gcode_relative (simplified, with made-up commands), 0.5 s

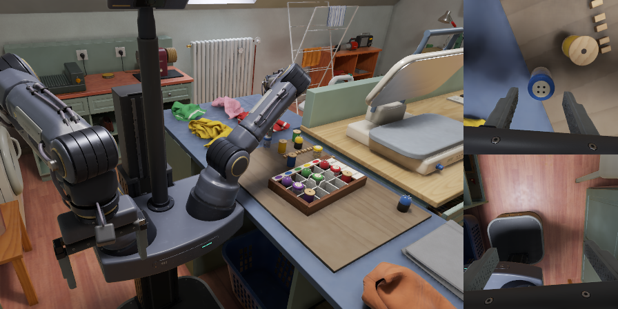R 370 -246 1137, 0 0 -100, 0 -100 0, 110. L -222 609 950, 0 0 -100, 90 -44 0, 56. Base. Camera 813 -304 1598, -71 49 -50, 55 84 4

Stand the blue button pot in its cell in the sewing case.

T1 G91 G1 X0.2 Y-0.3 Z-0.1
T2 G91 G1 X0.1 Y0.3 Z-21.4
